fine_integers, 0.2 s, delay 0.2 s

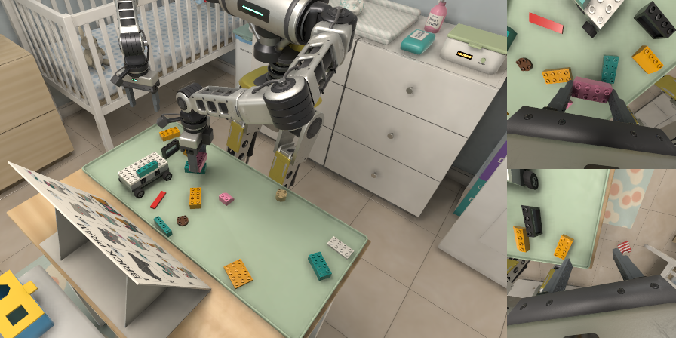R 350 -245 113, 0 0 -100, 50 -87 0, 76. L 370 55 90, 0 0 -100, -85 -52 0, 63. Base. Camera 789 657 787, -52 -48 -71, -71 71 4
34997,-24462,11317,30319,8056,20,7551,36953,5487,8994,-27354,15389,60,6252,0,0,0

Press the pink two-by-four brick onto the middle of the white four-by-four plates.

34984,-24470,11281,30329,8060,18,7551,43665,-623,11740,-24878,19170,0,5259,-5,6,1
